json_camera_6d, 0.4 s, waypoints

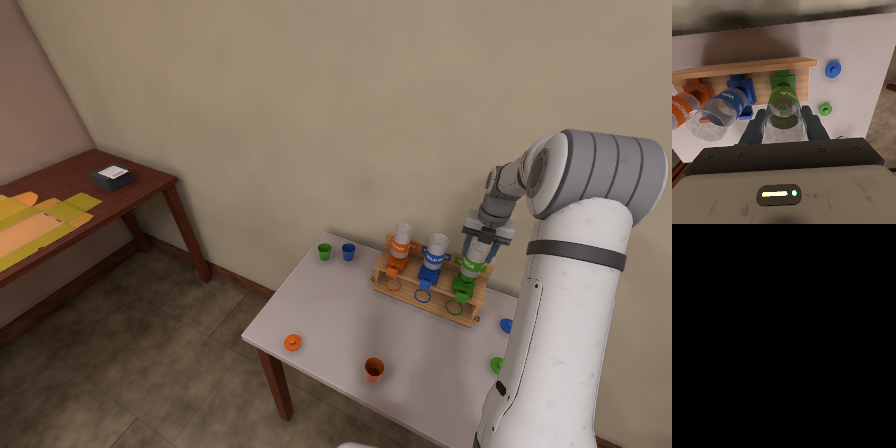R 380 81 821, 0 77 64, 89 29 -35, 51. Base. Camera 856, 0 -76 -65
{"arm": {"position": [0.380, 0.081, 0.821], "rotation": [0.454, -0.571, 0.683, 0.891, 0.288, -0.351], "gripper": 0.051}, "base": [0.000, 0.000, 0.000]}

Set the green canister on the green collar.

{"arm": {"position": [0.380, 0.094, 0.832], "rotation": [0.445, -0.579, 0.683, 0.895, 0.280, -0.346], "gripper": 0.048}, "base": [-0.001, 0.000, 0.000]}
